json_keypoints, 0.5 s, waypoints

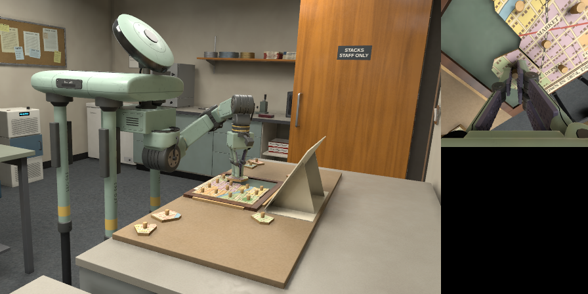R 508 78 62, 0 1 -100, -68 -73 0, 8. Base. Camera 950 -1096 403, -40 90 -20, 91 41 4
{"arm": {"points": [508.0, 77.4, 182.2, 517.3, 88.3, 62.3, 498.2, 67.9, 62.2]}, "base": [0.0, 0.0, 0.000]}

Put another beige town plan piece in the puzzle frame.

{"arm": {"points": [507.5, 77.7, 178.9, 514.3, 84.8, 58.8, 500.6, 70.0, 58.9]}}
